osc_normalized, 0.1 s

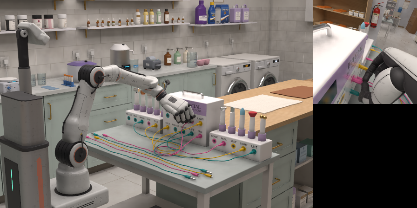R 722 -116 121, 43 -10 -90, 0 -99 11, 0, tips 23 56 155, 26 76 157, 9 63 89, -14 59 80, -31 59 72. Base. Camera -1011 -1597 746, 69 69 -22, 70 -71 0

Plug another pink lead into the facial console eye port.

[-0.014, -0.004, 0.000, 0.000, 0.000, 0.000, 1.00, 0.001, -0.006, 0.001, 0.000, 0.000, 0.000, 0.000, 0.000, 0.000, 0.000, 0.000, 0.000, 0.000, 0.000, 0.000, 0.002, 0.000, 0.000]
